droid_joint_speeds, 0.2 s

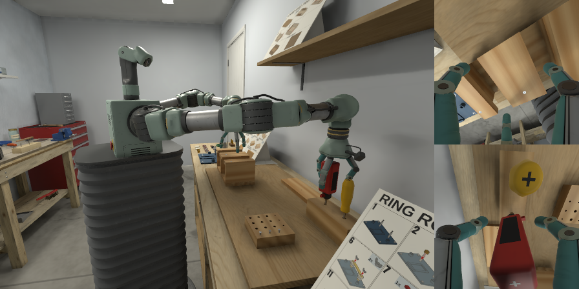R joints 102 56 -104 47 -115 108 3, 552 -572 183, 5 4 -100, -68 73 0, 84, tips 0 -45 146, 47 36 145, -39 23 147. L joints 104 7 -103 76 -104 99 -75, 540 -15 184, 0 0 -100, -36 -93 0, 138, tips 0 77 147, 67 -38 146, -67 -38 147. Torso joints 405. Base. Camera -116 -954 462, 49 84 -22, 86 -50 -1

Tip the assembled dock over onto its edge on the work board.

[0.41, -0.19, -0.23, -0.35, -0.13, 0.47, -0.42, 0.47, 0.000, 0.000, 0.000, -0.022, -0.039, 0.002, 0.000, 0.000, 0.000, 0.00, -0.01, 0.00, -0.01, 0.00, 0.00, 0.00, 0.03, 0.000, 0.000, 0.000, 0.000, 0.000, 0.000, 0.000, 0.000, 0.000, 0.000, 0.000, 0.000, 0.00]
